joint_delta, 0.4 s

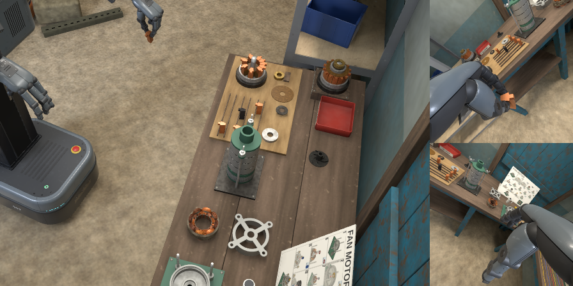R joints 39 102 0 128 97 -85 48, 474 -288 1186, 0 0 -100, 100 0 0, 96, tips 17 -13 122, 29 106 123, 6 107 125, -18 107 121. L joints 122 104 -124 137 68 -53 63, 519 274 1014, 0 0 -100, -100 0 0, 1, tips 17 -33 123, 24 -56 125, 6 -45 63, -14 -43 56. Torso joints 591. Base. Camera 1222 -873 2143, -21 56 -80, 91 41 5

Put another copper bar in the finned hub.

R507497492499498498500500 L500498500498502500499499t502492498i499509496m500500500r500500500 B572500500
